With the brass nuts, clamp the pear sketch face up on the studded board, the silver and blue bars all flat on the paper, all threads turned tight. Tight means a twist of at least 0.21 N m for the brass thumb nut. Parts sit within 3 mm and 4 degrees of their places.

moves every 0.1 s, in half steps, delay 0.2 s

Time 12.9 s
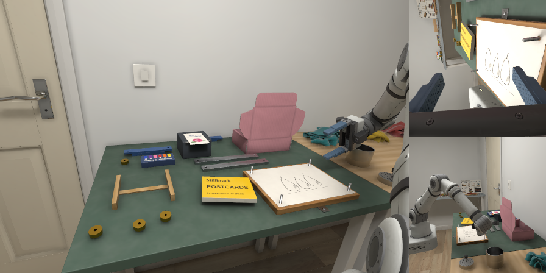C521 R600563409412539474534591522088e611494358

R399508514553470498479
R397514515553468498500
R397516518553468498491
R399518517553466498500
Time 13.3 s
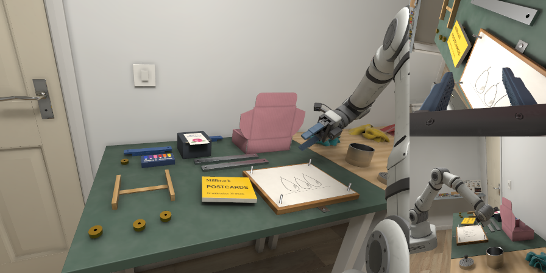C521 R580563412419552473527574561060e598484356

R399518517553464498500
R397518515550464498500
R397518515550464498500
R403518516550462498500
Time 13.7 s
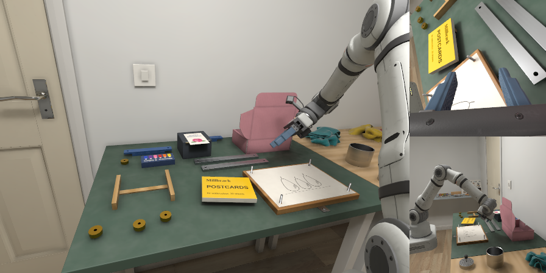C521 R558567415426563476508544589056e585480355

R409518514548460495500
R423520514540464493500
R438522510532470494500
R462524505519482496500
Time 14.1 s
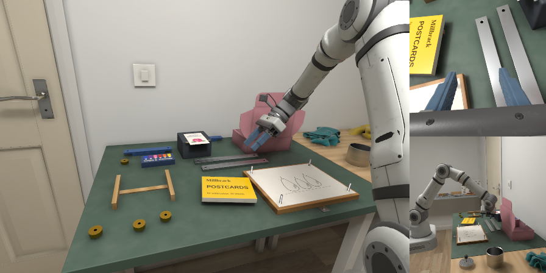C521 R538571419435573480482511598056e573477354

R481526501
R494518499
R500506500500500500500
hold
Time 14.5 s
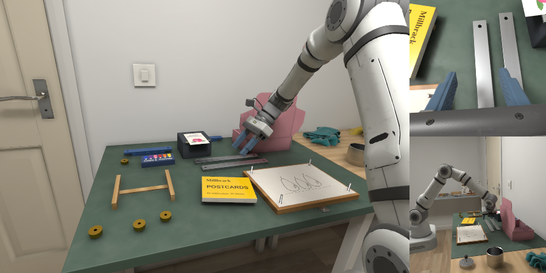C521 R530577420439577481471500596056e567478355

hold
R500500500
hold
R499502498
R499518498
R499534498
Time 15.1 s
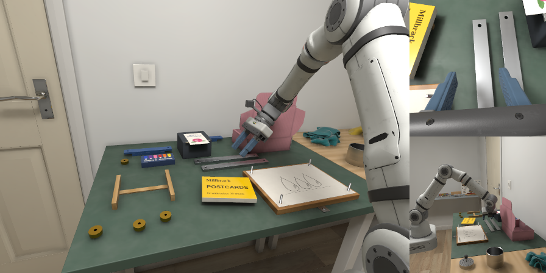C521 R530577420440577481471500596056e567478355

R499546498
R497550500
R500544500
R500534500
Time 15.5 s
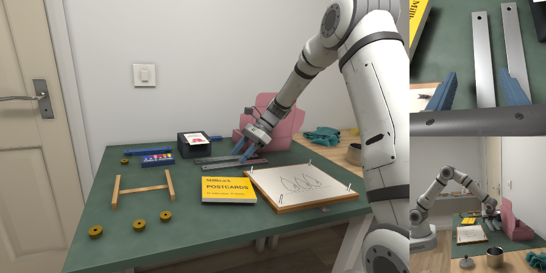C521 R530584419440577481471500596056e567480358

R500518500
R500506500
hold
R502500499500500500460
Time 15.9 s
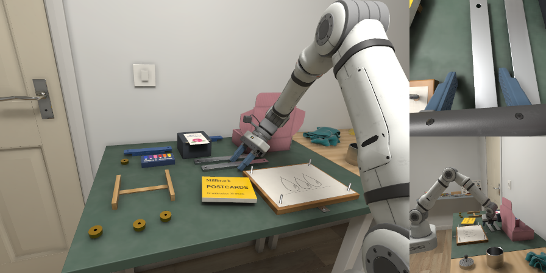C521 R530590419440577481471500596056e567484361

R500500500500500500460
R500500500500500500460
hold
R500498500500500500460
R499498498500500500462
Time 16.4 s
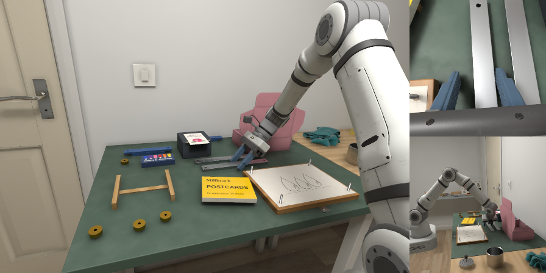C521 R530591420440577481471500596043e567484361

hold
R500500500
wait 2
R502480499
R503460498
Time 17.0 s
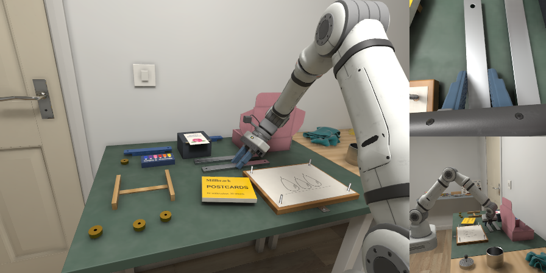C521 R530590419440577481471500596027e567484361

R516442488500502500500
R532436476
R553436461498502501500
R566442447498502501500
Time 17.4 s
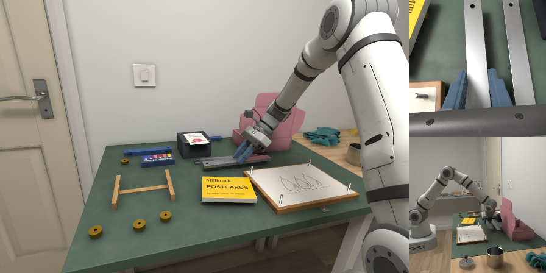C521 R531584418440578482471500596027e568480357

R574456436
R579470428
R579486422499500498500
R578498421
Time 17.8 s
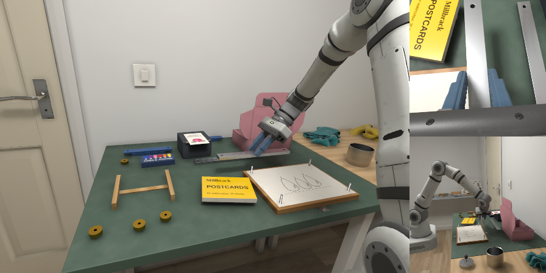C521 R544572408439577483473500596027e573471345

R578504421
R578504421
R577504422
R573506424
